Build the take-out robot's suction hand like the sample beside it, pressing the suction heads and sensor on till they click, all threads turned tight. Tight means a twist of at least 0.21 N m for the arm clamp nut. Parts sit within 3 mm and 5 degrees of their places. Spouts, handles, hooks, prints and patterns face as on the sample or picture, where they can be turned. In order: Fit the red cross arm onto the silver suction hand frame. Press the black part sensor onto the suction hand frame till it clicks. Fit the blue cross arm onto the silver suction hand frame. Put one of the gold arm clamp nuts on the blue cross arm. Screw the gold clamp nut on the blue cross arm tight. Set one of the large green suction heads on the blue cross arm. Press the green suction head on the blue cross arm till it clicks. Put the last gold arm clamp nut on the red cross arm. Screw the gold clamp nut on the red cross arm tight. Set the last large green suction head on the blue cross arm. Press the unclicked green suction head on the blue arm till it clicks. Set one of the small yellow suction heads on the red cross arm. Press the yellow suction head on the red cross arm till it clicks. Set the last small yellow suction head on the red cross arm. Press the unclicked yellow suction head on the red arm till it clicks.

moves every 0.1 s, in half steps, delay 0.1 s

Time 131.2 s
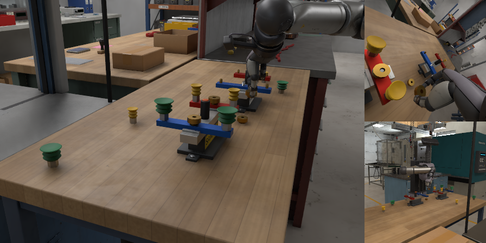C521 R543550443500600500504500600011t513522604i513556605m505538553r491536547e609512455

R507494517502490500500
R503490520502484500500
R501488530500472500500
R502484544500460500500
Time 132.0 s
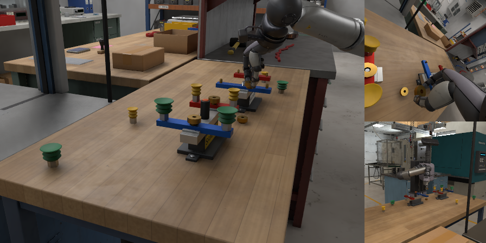C521 R544546456500600500469500595012t513522604i513556605m505538553r491536547e622526449

R502484560502448500500
R502486560502448500500
R504486560502446500500
R504488560502446500500
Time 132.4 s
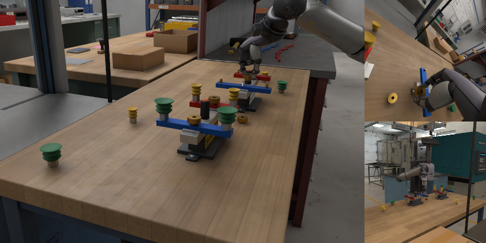C521 R544544465500600500446500584012t512522604i513556605m505538553r491536547e626532445

R502492560502448500500
R502496557502450502500
R503502550500456502500
R503508540500464502500
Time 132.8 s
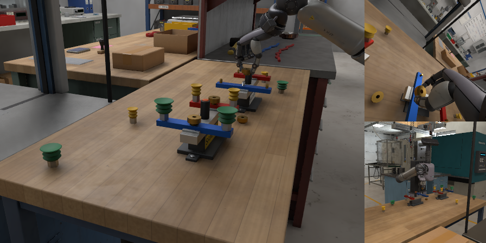C521 R545543476500600500423500563012t512522604i513556605m505538553r491536547e628533443

R501518528500474500500
R499520516502484500500
R499516506
R500508500502496500500
